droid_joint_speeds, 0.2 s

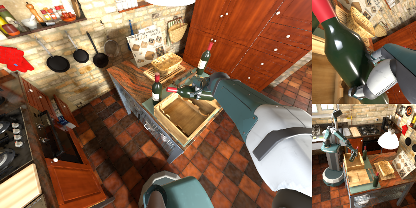R joints -67 21 94 25 -15, 294 574 1174, 18 2 -98, 18 98 5, 68, tips 17 9 125, 21 93 127, 4 91 126. Torso joints 701. Base. Head 75 55. Camera -40 244 1641, 15 55 -82, 97 -26 0

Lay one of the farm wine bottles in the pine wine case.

[0.03, 0.00, -0.03, 0.22, -0.60, 0.45, 0.000, 0.000, 0.000, 0.000, 0.000, 0.000, 0.000, 0.000, 0.000, 0.000, 0.000, 0.000, 0.00, 0.00, 0.00]
